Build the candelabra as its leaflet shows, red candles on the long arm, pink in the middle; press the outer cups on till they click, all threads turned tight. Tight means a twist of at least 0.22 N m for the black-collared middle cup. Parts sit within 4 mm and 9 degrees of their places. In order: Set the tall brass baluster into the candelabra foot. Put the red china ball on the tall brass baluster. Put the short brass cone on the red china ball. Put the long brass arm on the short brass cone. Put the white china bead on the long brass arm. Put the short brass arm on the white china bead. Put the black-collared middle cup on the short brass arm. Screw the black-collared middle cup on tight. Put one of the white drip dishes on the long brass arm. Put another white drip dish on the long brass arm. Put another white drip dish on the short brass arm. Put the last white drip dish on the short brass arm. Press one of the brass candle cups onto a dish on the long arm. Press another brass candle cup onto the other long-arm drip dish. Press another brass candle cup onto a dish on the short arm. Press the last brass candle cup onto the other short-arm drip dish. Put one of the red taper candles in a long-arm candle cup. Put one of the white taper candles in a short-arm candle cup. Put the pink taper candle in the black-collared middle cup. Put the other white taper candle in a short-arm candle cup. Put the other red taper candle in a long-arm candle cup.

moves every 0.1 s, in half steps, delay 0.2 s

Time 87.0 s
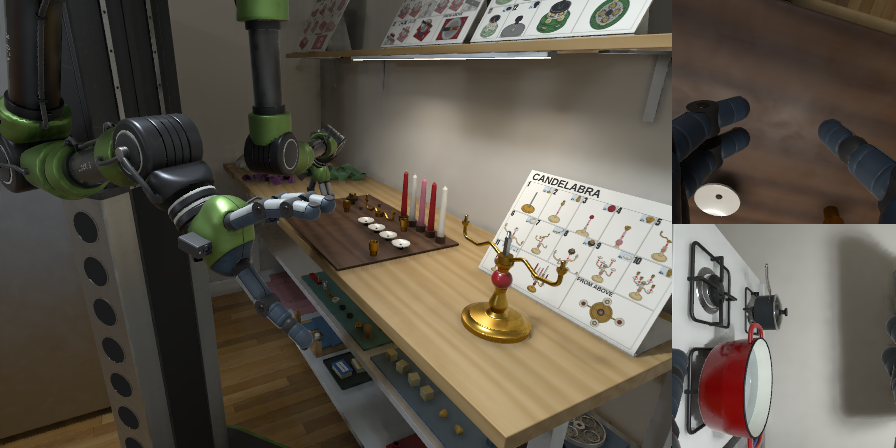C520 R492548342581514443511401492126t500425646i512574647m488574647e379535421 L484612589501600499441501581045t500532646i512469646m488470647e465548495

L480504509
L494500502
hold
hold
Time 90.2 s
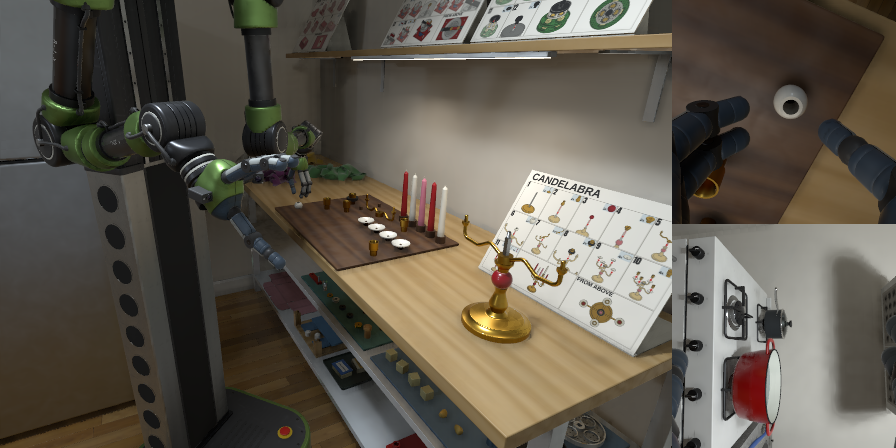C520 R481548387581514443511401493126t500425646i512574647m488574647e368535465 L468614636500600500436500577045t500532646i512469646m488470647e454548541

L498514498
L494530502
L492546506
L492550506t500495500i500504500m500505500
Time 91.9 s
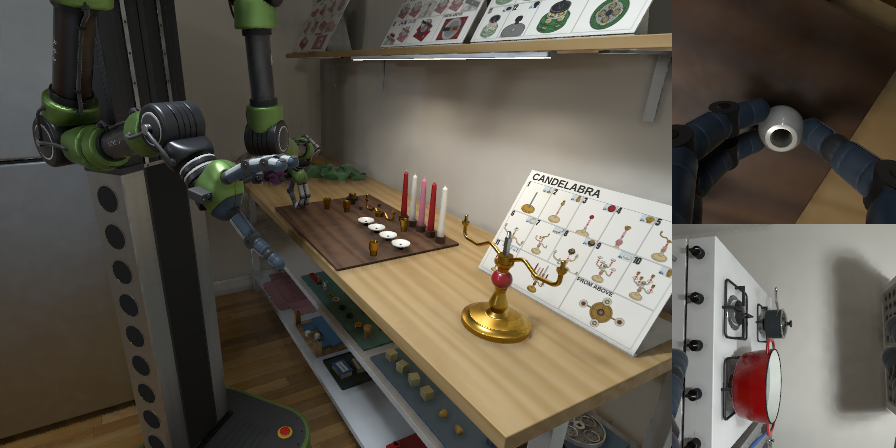C520 R481548386581514443511401492126t500425646i512574647m488574647e368535465 L467626637500600500436500577020t500519645i512482646m488481646e455548543

L498480500t500488496i500507498m500511497
L498470500t500491497i500506498m500509497
L500468500
L500476498i500506498
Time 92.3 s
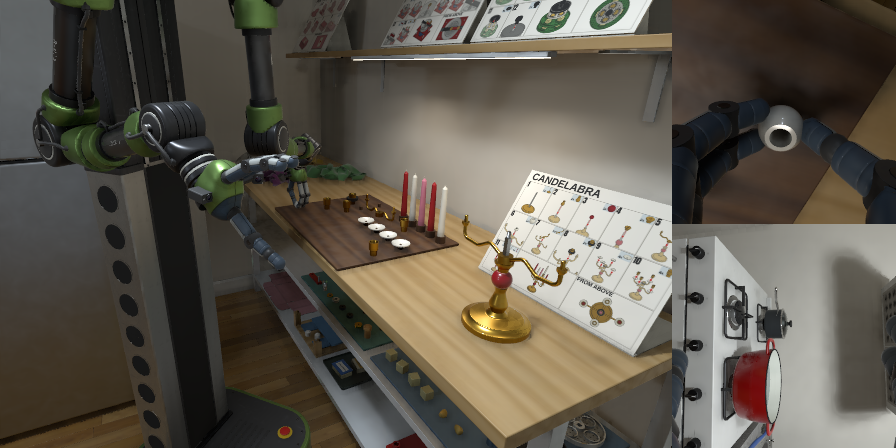C520 R481548386581514443511401492126t500425646i512574647m488574647e368535465 L467624637500600500436500577020t500519645i512482646m488481647e455548543

hold
hold
hold
hold
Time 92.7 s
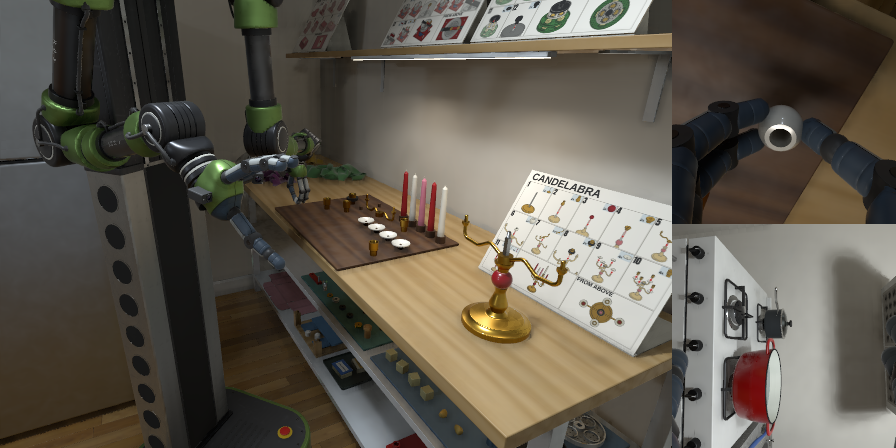C520 R481548386581514443511401492126t500425646i512574647m488574647e368535465 L467621637500600500436500577020t500519645i512482646m488481647e454548542

L500478500
L500454500
L500418500
L500392498
L502372498500502500500
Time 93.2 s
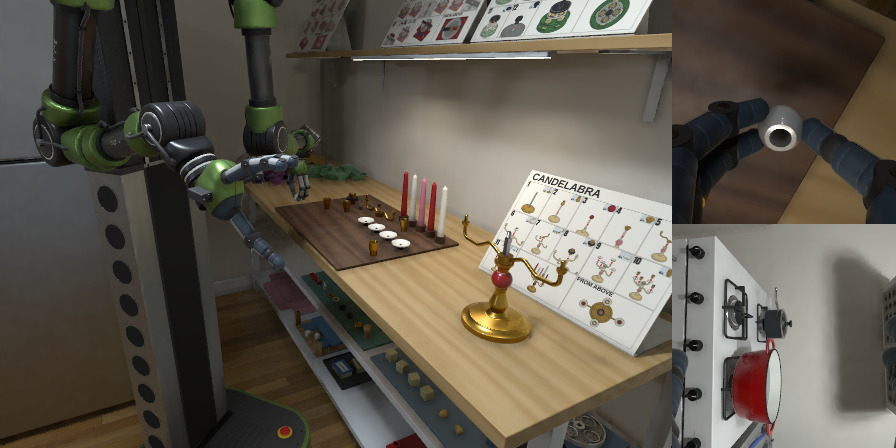C520 R481548386581514443511401492126t500425646i512574647m488574647e368535465 L467614637500600501436500577020t500519645i512482646m488481647e454548541

L508366492498504500500t500490497i500507498m500511497
L525372479498508500500t500489496i500508497m500512496
L544384462498514500500t500487496i500509497m500513496
L569410442500520500500
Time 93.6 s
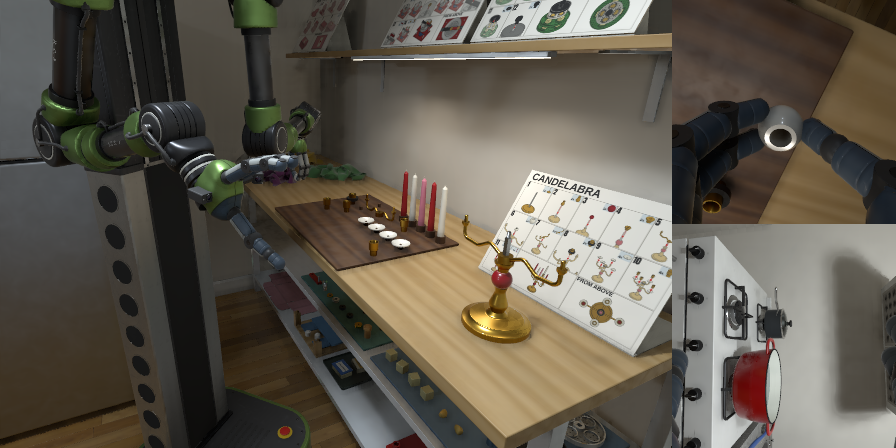C520 R481548386581514442511401492126t500425646i512574647m488574647e368535465 L468592636500600501437500578020t500519645i512482646m488481647e454548540

L588438425500526500500t500488496
L600464415498530500500
L605480410498532498500
L605488410498532498500
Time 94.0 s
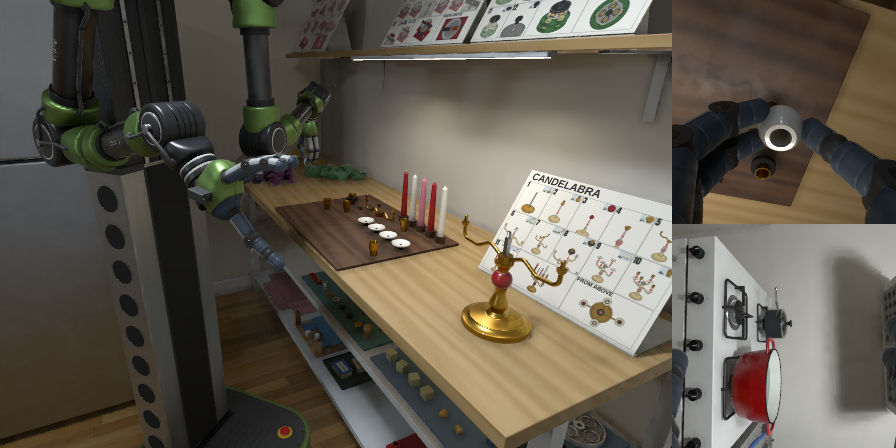C520 R481548386581514442511401492126t500425646i512574647m488574647e368535465 L482580625500600501448499586020t500518645i512482646m488481647e452548536

L607492410498532498500t500489496i500507498m500511496
L607492410498532498500
L607492410498532498500t500490496
L607492410498532498500
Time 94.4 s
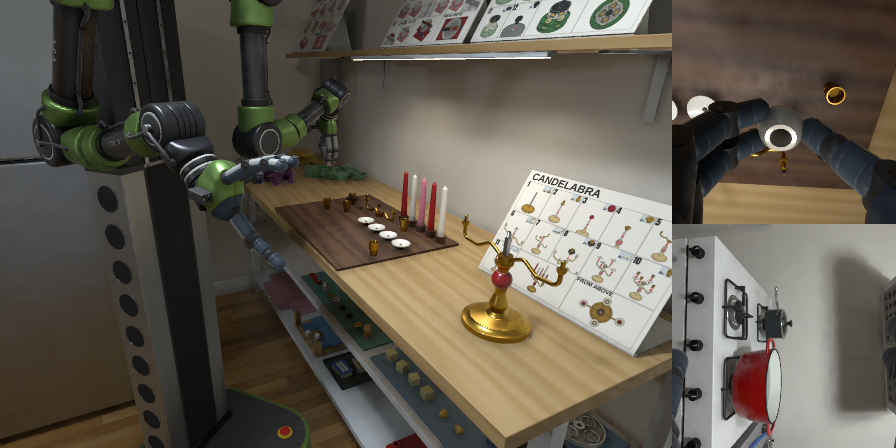C520 R481548386581514442511401492126t500425646i512574647m488574647e368535465 L500578610500600501465499594020t500518645i512482646m488481647e449548534

L609494410498532498500
L609494410498532498500
L607494410498532498500t500489496i500508497m500512496
L607492410498532498500t500488496
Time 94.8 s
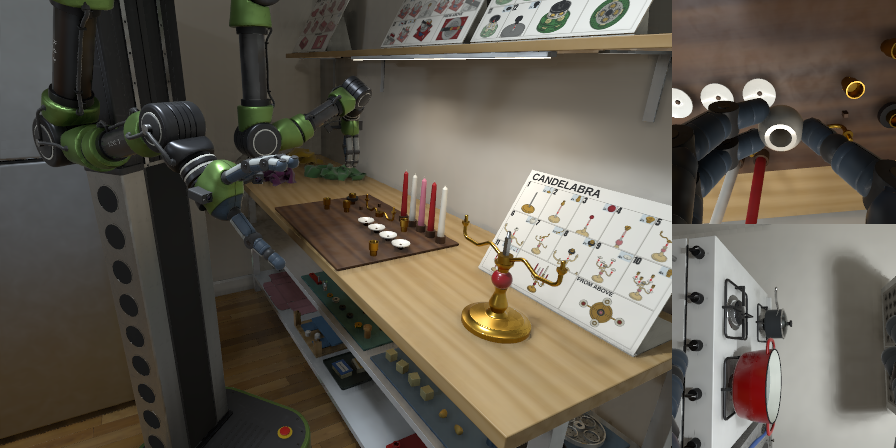C520 R481548386581514442511401492126t500425646i512574647m488574647e368535465 L518576595500600500484500599020t500519645i512482646m488481647e450548537

L607492408498532498500i500509497m500513496
L607492406498534498500
L603492404498534498500
L599490399498536498500
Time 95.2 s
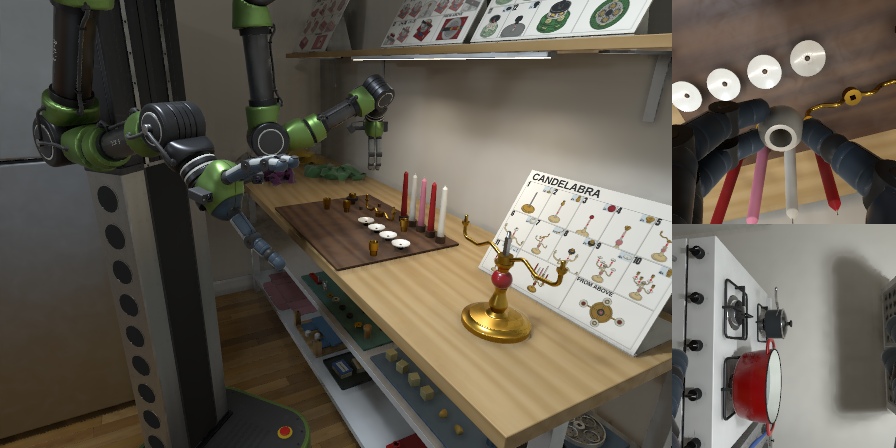C520 R481548386581514442511401492126t500425646i512574647m488574647e368535465 L537575579500600500502500600020t500519645i512482646m488481647e458548540

L593490395498536498500
L584488389498538498500
L578488384498538498500
L570488378498540498500
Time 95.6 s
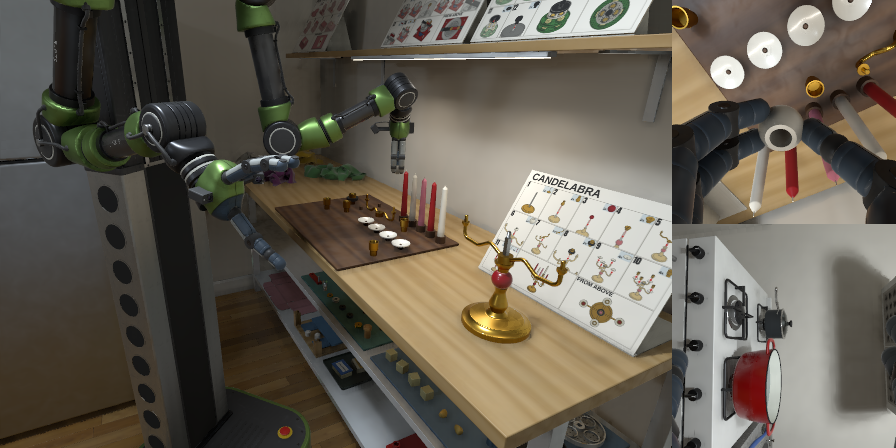C520 R481548386581514442511401492126t500425646i512574647m488574647e368535465 L553573562500600499524501597020t500519645i512482646m488481647e468547539

L562488375498542498500
L553486373498542498500
L545486369498542498500
L535486368498542498500
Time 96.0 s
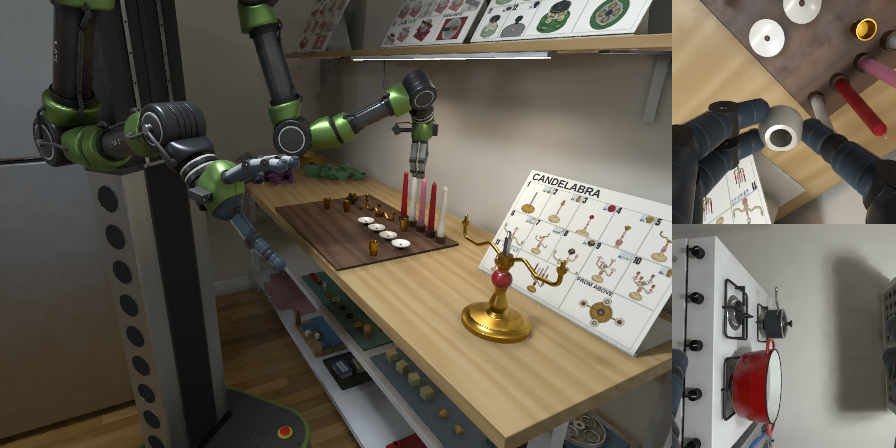C520 R481548386581514442511401492126t500425646i512574647m488574647e368535465 L565571541501600499546501589020t500519645i512482646m488481647e476546536

L527486364498544498500
L519484363498544498500
L513484363498544498500
L509484361498542498500
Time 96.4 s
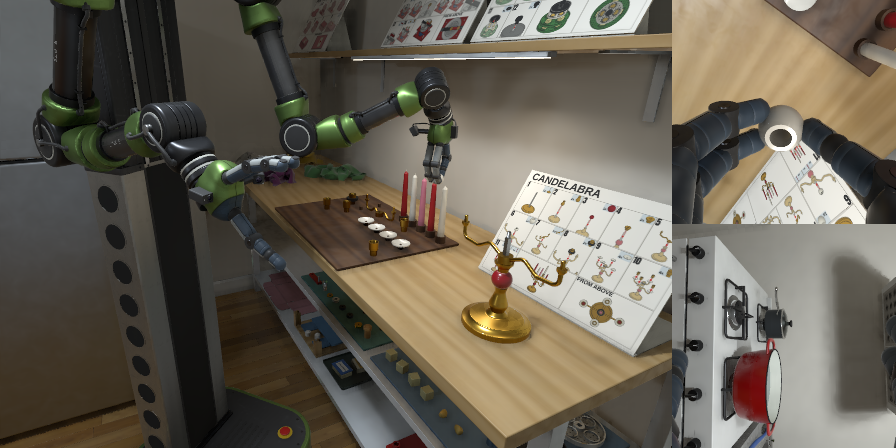C520 R481548386581514442511401492126t500425646i512574647m488574647e368535465 L570569518501600498567501574020t500519645i512482646m488481647e481544530

L507486361498542500500
L505486362498542500500t500491497i500506498m500511496
L507488363498542500500t500490497i500507498m500512496
L513490363498540500500t500489496m500513495
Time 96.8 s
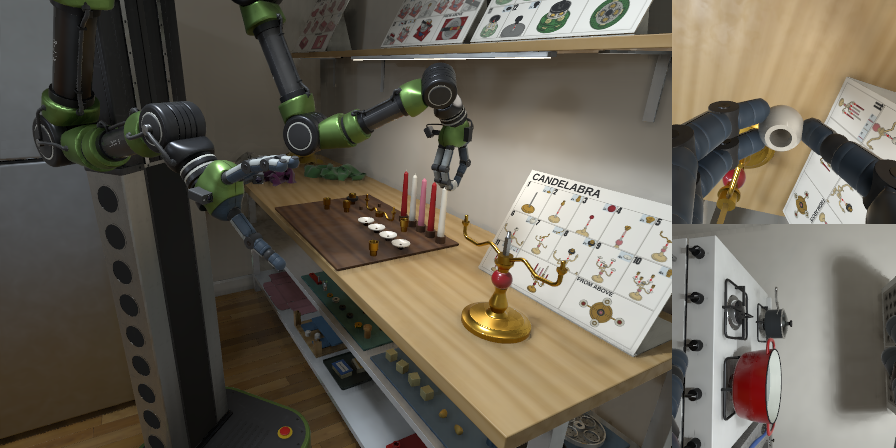C520 R481548386581514442511401492126t500425646i512574647m488574647e368535466 L572567494500600498584501555020t500519645i512482646m488481647e485541522

L521496365498538500500
L529502366498536500500
L537508370498532498500
L546514375498528498500
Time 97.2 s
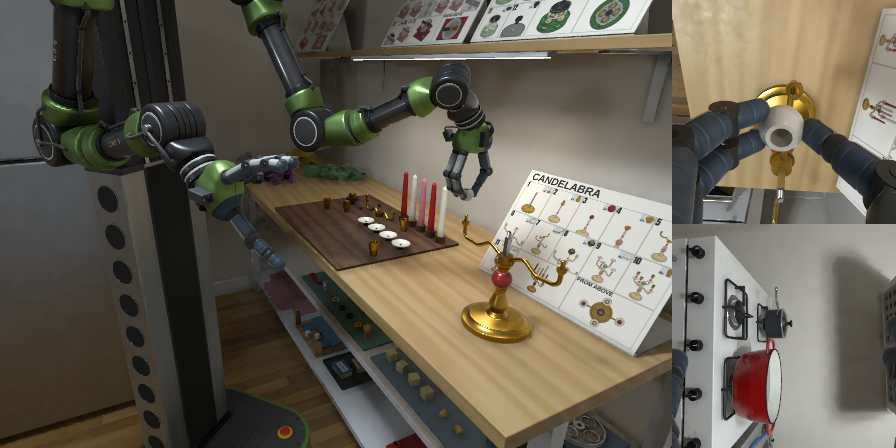C520 R481548386581514442511401492126t500425646i512574647m488574647e368535466 L575566470499600498594502534020t500519645i512482646m488481647e491536512

L550518385498524498500
L545516410498518498500
L537514434498512498500
L522508465
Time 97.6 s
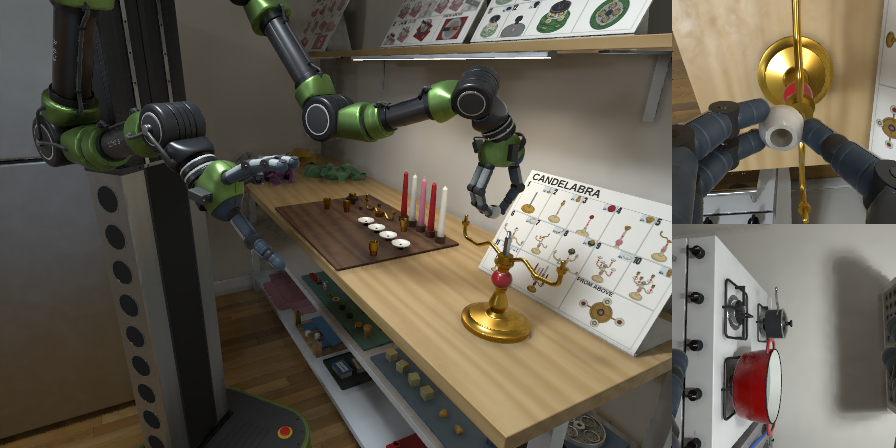C520 R481548386581514443511401492126t500425646i512574647m488574647e368535466 L583569450499600498598502520020t500519645i512482646m488481647e500527501

hold
Lt500491497i500506498m500511496
L498498502498500500500t500492498i500505499m500509497
hold
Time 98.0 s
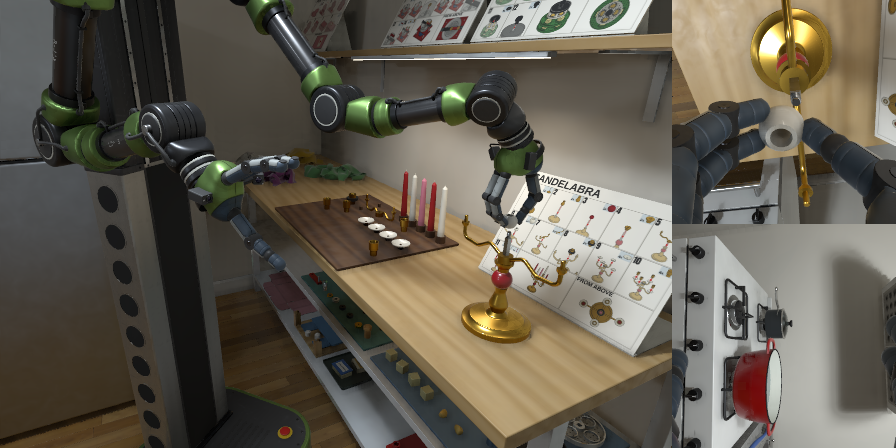C520 R481548386581514443511401492126t500425646i512574647m488574647e368535466 L586571445499600497599501517020t500519645i512482646m488481647e502524498

hold
hold
hold
Lt500493498i500504499m500508497
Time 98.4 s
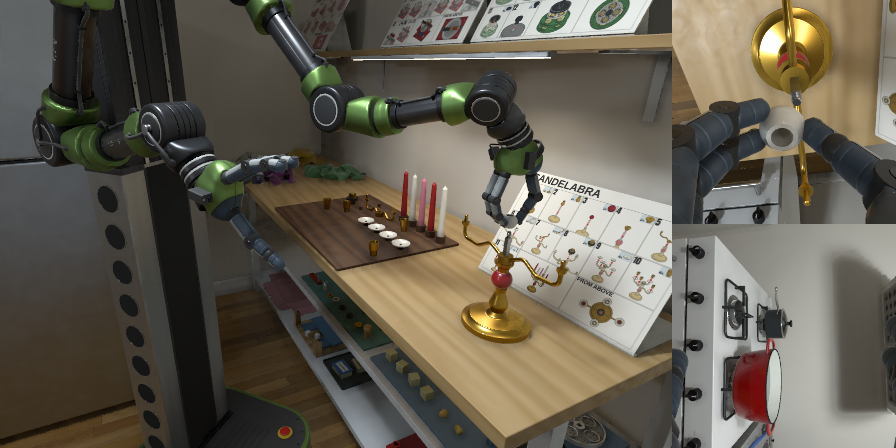C520 R481548386581514443511401492126t500425646i512574647m488574647e368535466 L586571445499600497599502517020t500519646i512482646m488481647e502524498

L498498504
Li500503499
hold
hold
hold
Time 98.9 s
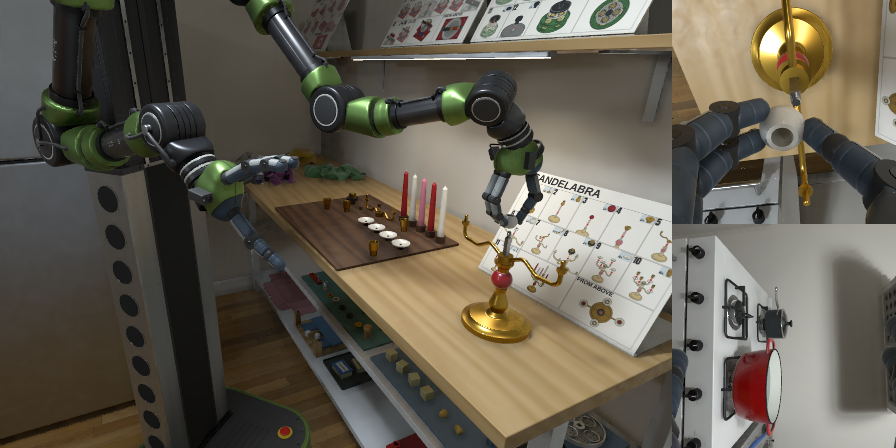C520 R481548386581514443511401492126t500425646i512574647m488574647e368535466 L586571445499600497599502517021t500520646i512482646m488481646e502524499

L500502504
L502504508
L505506512502500500500
L505506512
L505508510502500498500
L504508508
